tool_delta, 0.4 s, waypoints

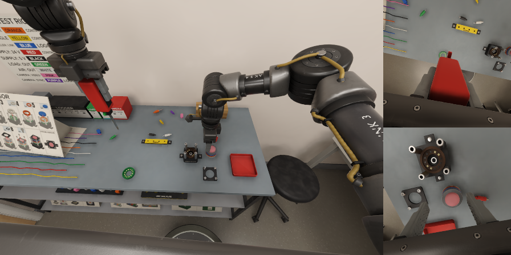R 71 546 378, 0 100 0, 3 0 100, 70. L -279 271 354, -1 100 -1, 100 1 -4, 42. Base. Camera 1518, 0 76 65, 100 0 0

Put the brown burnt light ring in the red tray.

R575485503500500501500 L500498499500500500490 B500500500
